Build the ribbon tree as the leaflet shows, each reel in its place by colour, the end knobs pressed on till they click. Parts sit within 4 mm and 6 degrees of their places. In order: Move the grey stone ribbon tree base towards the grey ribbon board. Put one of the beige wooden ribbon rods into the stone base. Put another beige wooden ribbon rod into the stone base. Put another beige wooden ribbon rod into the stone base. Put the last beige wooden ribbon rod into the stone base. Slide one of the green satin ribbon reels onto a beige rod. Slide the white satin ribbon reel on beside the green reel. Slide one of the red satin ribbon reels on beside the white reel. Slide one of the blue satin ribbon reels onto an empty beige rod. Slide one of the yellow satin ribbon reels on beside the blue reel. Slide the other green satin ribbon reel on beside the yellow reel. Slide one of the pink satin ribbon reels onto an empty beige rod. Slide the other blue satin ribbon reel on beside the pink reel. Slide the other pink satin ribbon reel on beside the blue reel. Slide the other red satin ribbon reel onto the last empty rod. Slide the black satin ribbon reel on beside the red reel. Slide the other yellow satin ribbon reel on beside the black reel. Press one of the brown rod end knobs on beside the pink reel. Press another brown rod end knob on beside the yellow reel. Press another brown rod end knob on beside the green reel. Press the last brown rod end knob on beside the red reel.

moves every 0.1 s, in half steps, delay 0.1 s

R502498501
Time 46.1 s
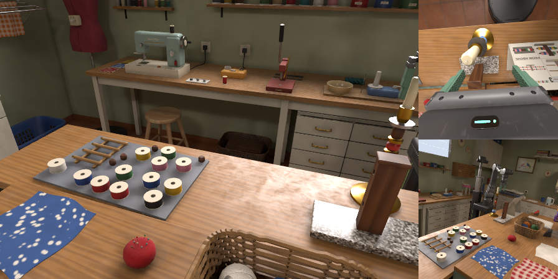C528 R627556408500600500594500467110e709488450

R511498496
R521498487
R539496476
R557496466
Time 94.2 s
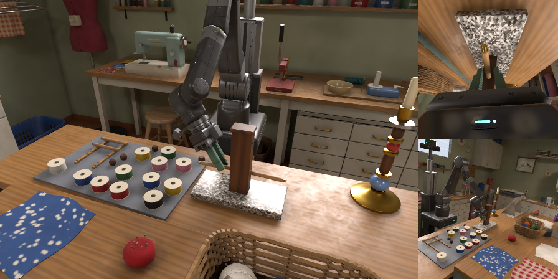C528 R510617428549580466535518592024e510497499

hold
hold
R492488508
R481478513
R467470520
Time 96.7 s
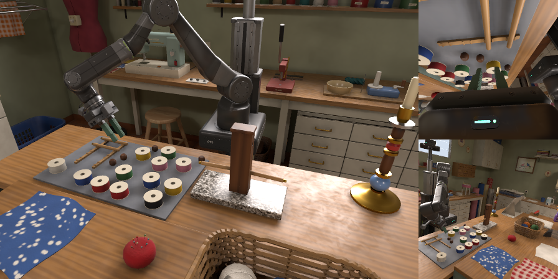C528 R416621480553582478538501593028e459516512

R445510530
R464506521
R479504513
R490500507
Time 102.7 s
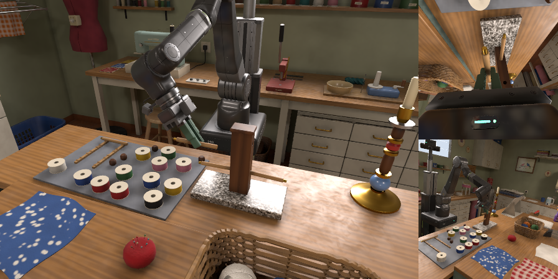C528 R493594421553582480535500594010e506497500

R502498501
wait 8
R501500503
hold
hold
R499498502
hold
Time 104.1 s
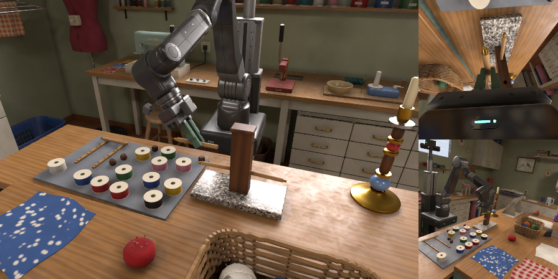C528 R493594421553582480535500594010e506497500

R500498504
R505498513
R512498523
R518498534
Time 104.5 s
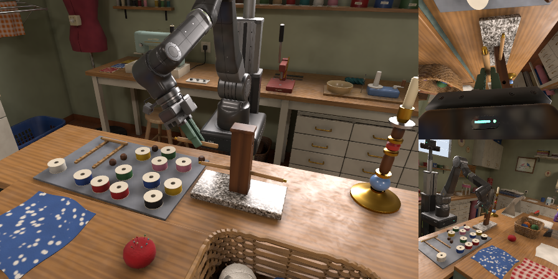C528 R493593423553582480535500594010e506497501

R523500543
R529500539
R531498529
R529498513
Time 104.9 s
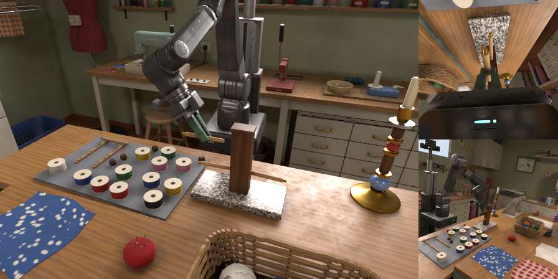C528 R499594430553582480535500594010e509494507

R525500502
R521500496
R517498497
R512498497
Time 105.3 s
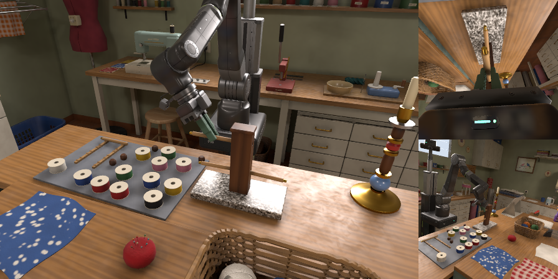C528 R503594431553582480535500594010e512492509

R512498497
R512498497
hold
hold
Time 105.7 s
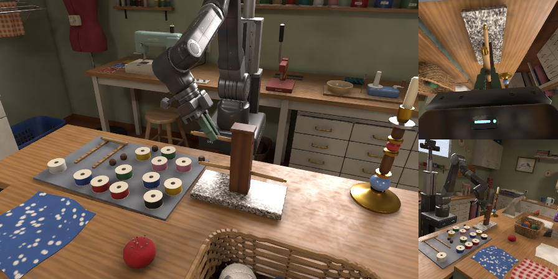C528 R504594430552583481535500594010e512492509

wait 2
R510500498
R509498500
hold
R508498497
hold
R506500496
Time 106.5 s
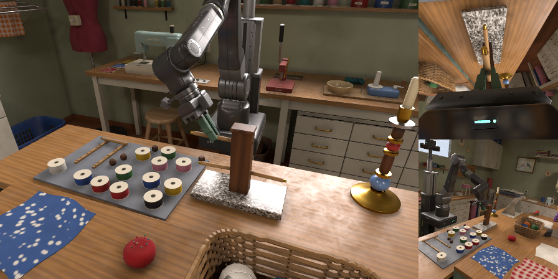C528 R504593430552583481535500594010e512492509

R507500499
R507502499
hold
R506500501
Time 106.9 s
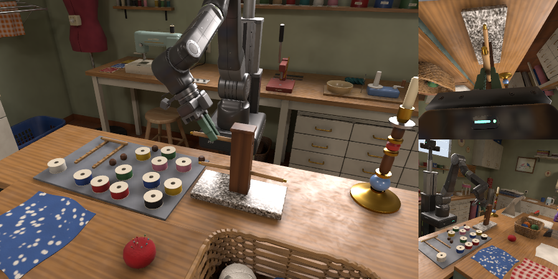C528 R504594430553583481534500594010e512492509

R507500503
hold
R507498503
R507496503
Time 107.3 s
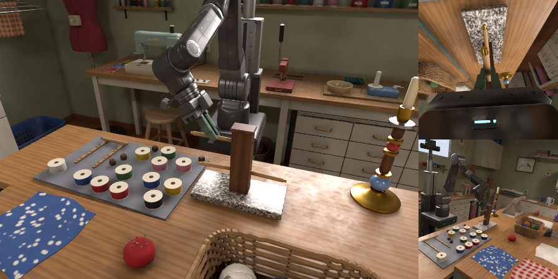C528 R504594430553582480535500594010e512492509

hold
R506496501
R506498501
R507500499
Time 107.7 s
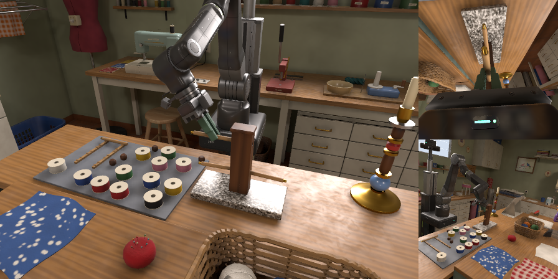C528 R504593430553583480535500594010e513492510

R504500500498500499500
R502500501496500498500
R502498501
R504498500497502497500
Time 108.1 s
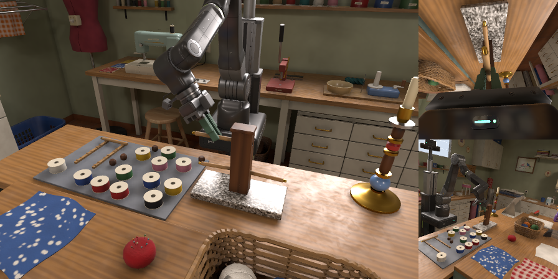C528 R505593430554582479535502594010e512492509

R507498499498502495500
R506496501
R506496501498500495500
R506496501
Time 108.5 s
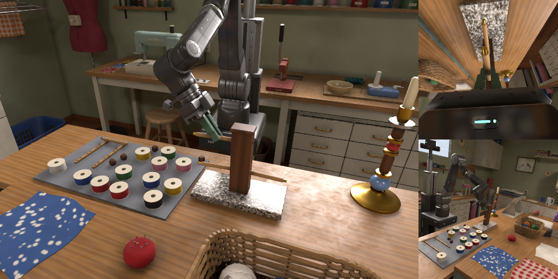C528 R506593430555580478536501593010e512492509

R506496501
R506496501497500497500
R504498500
R504498500
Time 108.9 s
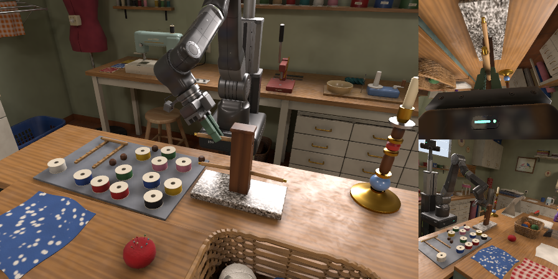C528 R507594429556579477536502593010e512492509

R504498500499502497500
R504498500
R504496500499502497500
R504498500499500497500
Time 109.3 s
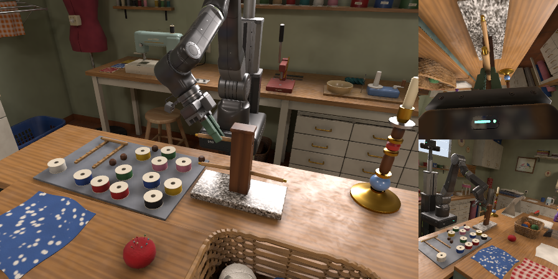C528 R507594429557579476537502593010e512492509

R504498500497500497500
R504498500497500497500
R504496500
R506496501500500496500
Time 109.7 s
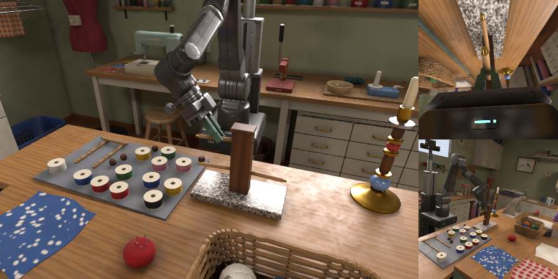C528 R508594429558578476537502593010e512492509

R506498501
R506498501
R506496501497500497500
R509496500
